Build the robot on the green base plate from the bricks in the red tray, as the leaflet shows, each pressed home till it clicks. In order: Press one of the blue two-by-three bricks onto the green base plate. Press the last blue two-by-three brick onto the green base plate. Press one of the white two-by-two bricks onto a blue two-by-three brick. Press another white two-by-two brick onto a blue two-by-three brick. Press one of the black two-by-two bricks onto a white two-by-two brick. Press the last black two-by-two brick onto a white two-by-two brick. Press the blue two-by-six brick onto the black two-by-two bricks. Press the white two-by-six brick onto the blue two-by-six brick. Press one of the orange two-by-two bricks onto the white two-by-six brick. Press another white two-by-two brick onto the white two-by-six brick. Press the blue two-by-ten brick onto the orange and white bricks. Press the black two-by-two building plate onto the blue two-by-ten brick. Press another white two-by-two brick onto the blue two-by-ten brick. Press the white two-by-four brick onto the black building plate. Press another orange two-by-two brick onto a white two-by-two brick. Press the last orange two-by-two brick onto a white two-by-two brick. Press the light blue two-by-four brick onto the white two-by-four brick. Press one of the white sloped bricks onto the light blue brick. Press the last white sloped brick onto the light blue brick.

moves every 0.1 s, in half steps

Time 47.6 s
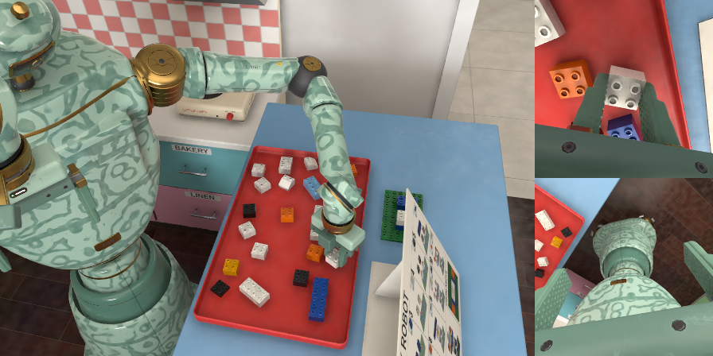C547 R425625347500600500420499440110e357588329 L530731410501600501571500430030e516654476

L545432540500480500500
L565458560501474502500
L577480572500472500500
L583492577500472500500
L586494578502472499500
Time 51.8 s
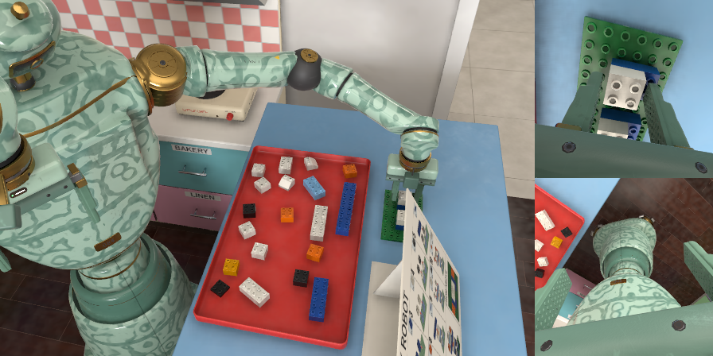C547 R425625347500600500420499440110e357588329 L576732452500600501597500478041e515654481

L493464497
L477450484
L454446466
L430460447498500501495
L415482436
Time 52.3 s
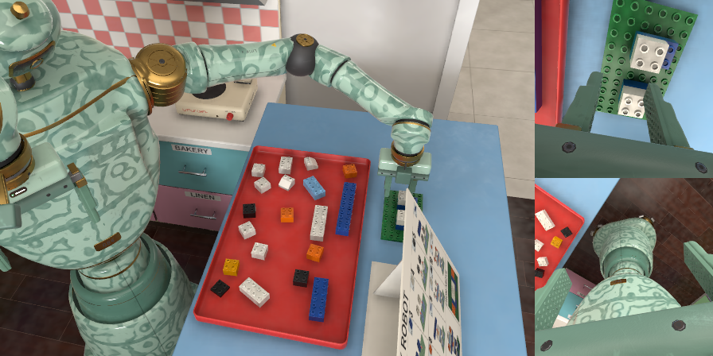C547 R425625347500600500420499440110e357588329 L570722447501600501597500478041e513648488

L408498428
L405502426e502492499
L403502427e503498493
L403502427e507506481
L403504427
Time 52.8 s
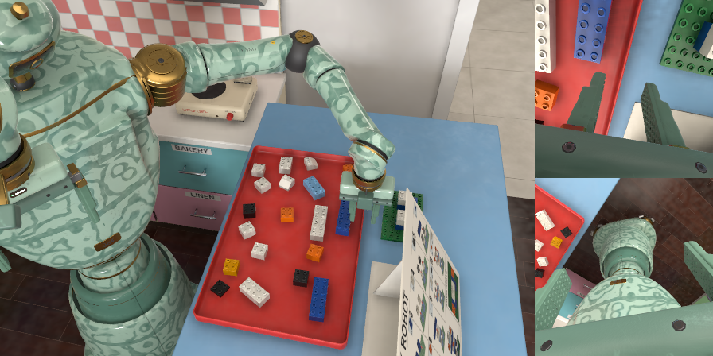C547 R425625347500600500420499440110e357588329 L544722427501600501598500478036e513648488

L405502426
L406502428
L406502428498498501500
L411506432
L415510436
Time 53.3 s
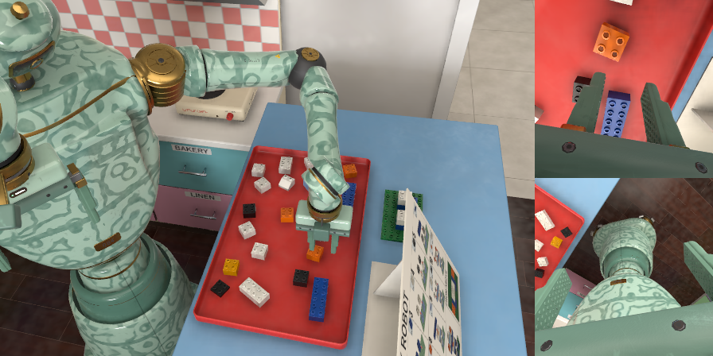C547 R425625347500600500420499440110e357588329 L522723409501600500598499479036e516653477

L432518446
L458528468
L479528485
L492516495
hold
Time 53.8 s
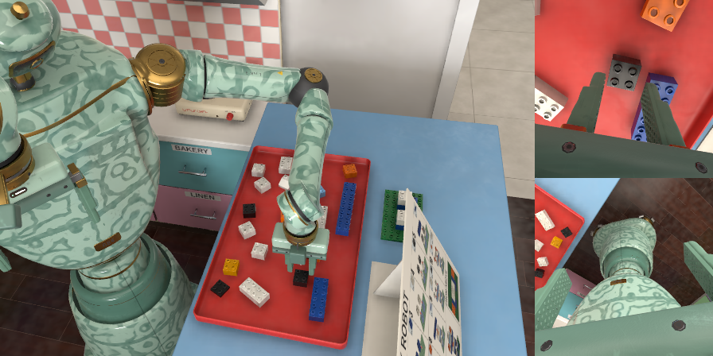C547 R425625347500600500420499440110e357588329 L510729400500600500598500479036e516659469

hold
L498512501
L498526501501502502500
L498534501
L500532500
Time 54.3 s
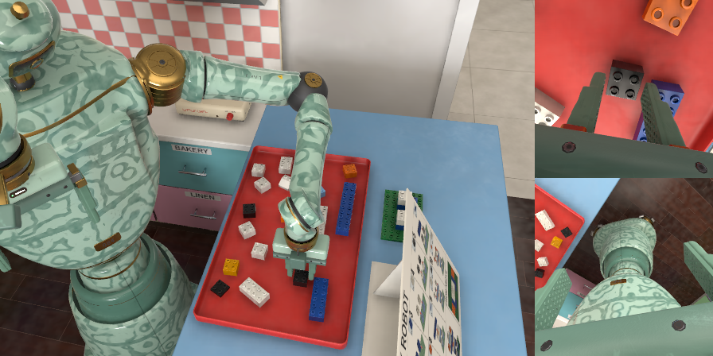C547 R425625347500600500420499440110e357588329 L510734400499600501598501478036e516660468

L500524500
L500516500
L498508501
hold
hold
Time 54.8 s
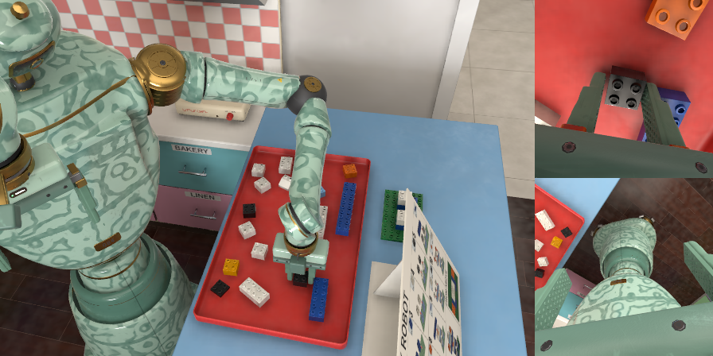C547 R425625347500600500420499440110e357588329 L510737400500600501598501478036e515662468

L501498502500498500464
hold
hold
hold
L500496500
L500478500
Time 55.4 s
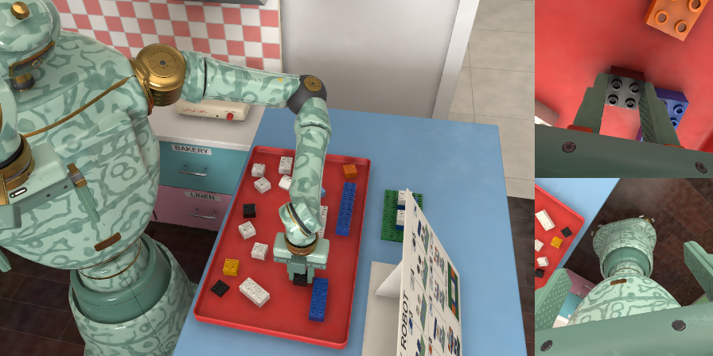C547 R425625347500600500420499440110e357588329 L510737400499600501598501479030e515662468

L501454502e508472505
L513432513
L530424528502502499500
L554442551
L573466565
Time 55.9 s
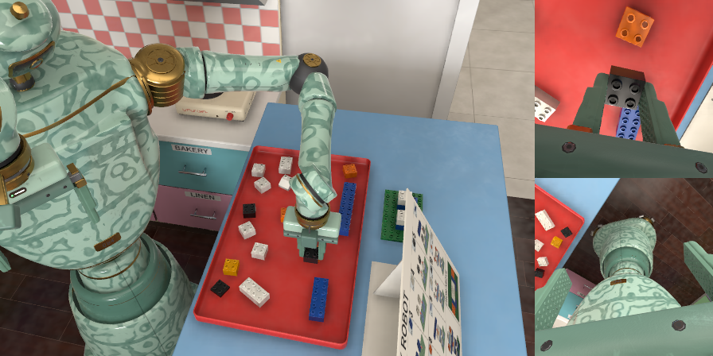C547 R425625347500600500420500440110e357588329 L518722407500600501598500478030e517653475

L584482574
L588488577
L585492576
L585492573
L587490572
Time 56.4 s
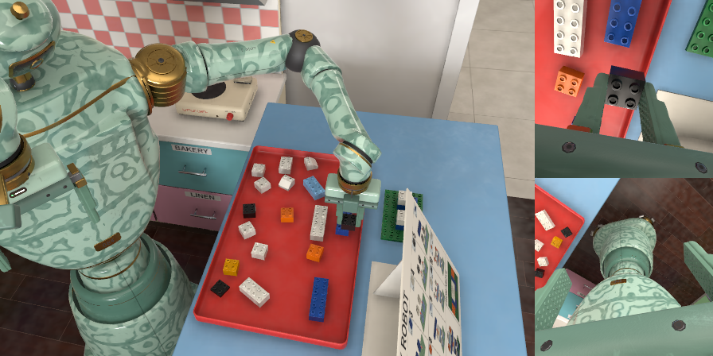C547 R425625347500600500420499440110e357588329 L540719426499600501598501478030e513647489

L592490565
L600492547501500497500
L607496529
L602502515
L592510510
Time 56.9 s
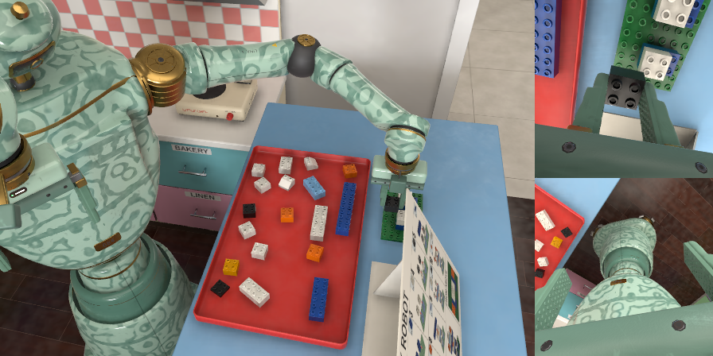C547 R425625347500600500420499440110e357588329 L566718436499600501598501478030e515648485

L561522506
L534530502
L512524500
L502510499
hold
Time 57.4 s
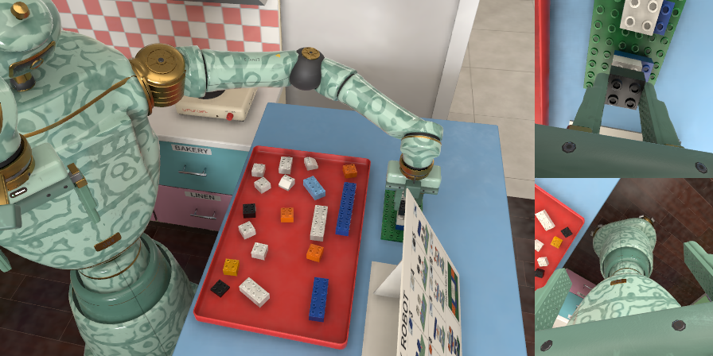C547 R425625347500600500420499440110e357588329 L573723437500600501598500478030e516652478

hold
hold
hold
L499498498
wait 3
L500508500498500501500
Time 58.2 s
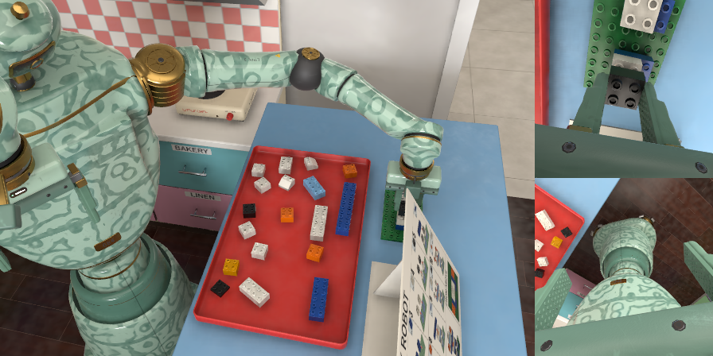C547 R425625347500600500420499440110e357588329 L573723436500600501598500478030e516652477

L500516500
L501518497
L501510497
L499506503
L500502507
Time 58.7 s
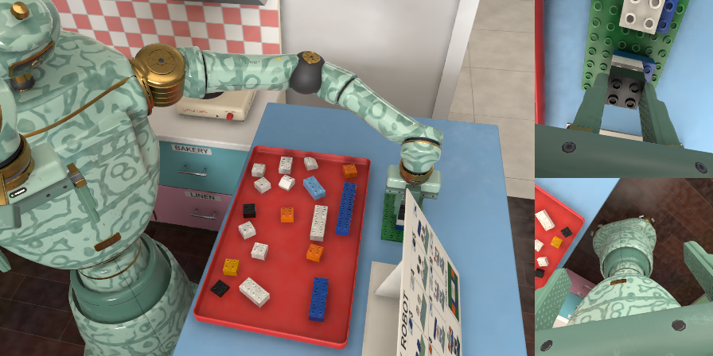C547 R425625347500600500420499440110e357588329 L573726436500600501598500478030e516653476

L498502504
L497502499
L499502498
L500504500
L501514502
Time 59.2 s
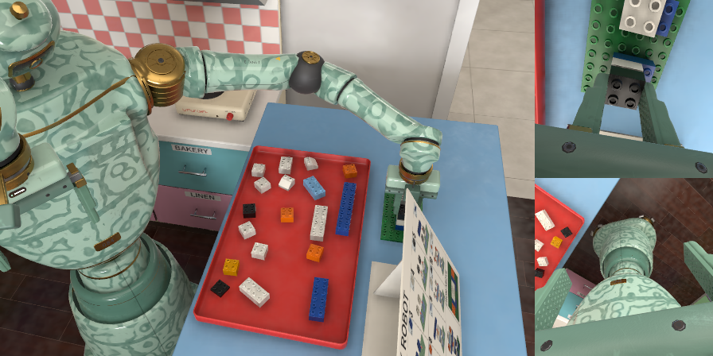C547 R425625347500600500420499440110e357588329 L573726436500600501598500478030e516653476

L498524501
L498522501
hold
L500510500
L500504500
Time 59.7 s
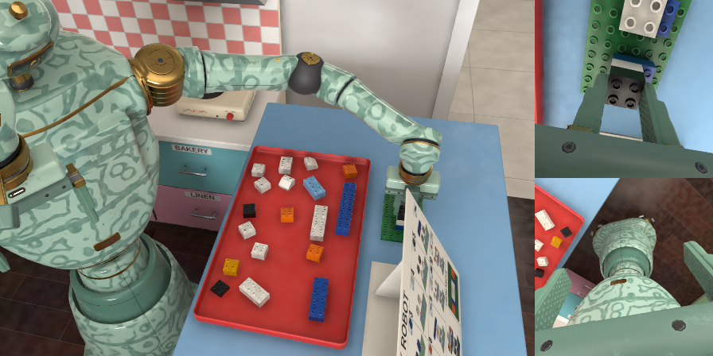C547 R425626347500600500420500440110e357588329 L573727436500600501598500478030e516654476

L500502500
hold
hold
L500502500500500500514
hold
hold
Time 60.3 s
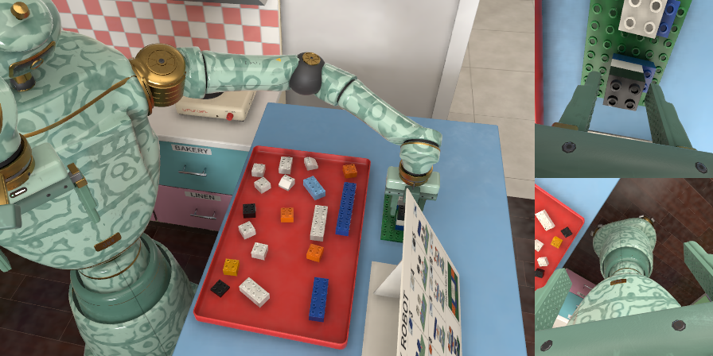C547 R425625347500600500420499440110e357588329 L573727436500600501597500478044e516654476

L498498501
L498486501
L496466500
L480450494500508500500
L454446487500520500500
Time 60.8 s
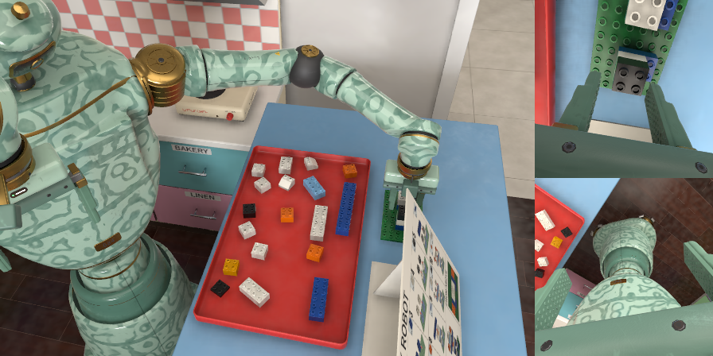C547 R425625347500600500420499440110e357588329 L571722436500600501597500476044e516651479

L428460477500532500500
L408482472500538500500
L396498467500540500500
L393506467499540503500
L391506468499540503500
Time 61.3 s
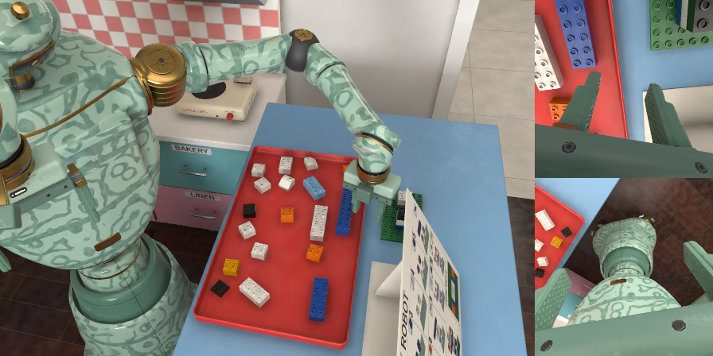C547 R425625347500600500420499440110e357588329 L546717427501600500583500444044e513647489

L391508468499538503500
L391508468500538500500e500496500
L393508467500540500500
L393506467499540503500
L391508468499540503500
